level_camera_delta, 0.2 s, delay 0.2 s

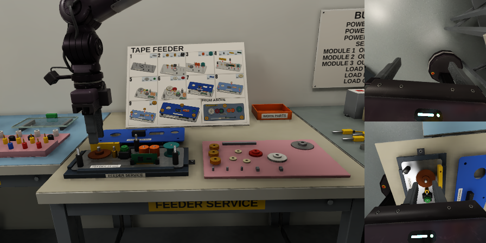R -218 232 619, 0 100 0, 2 0 100, 32. L -430 150 268, 0 100 0, 65 0 76, 110. Base. Camera 307, -1 31 95, 100 4 0

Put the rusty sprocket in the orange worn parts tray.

R500535502500500501500 L501500501500500500500 B500500500
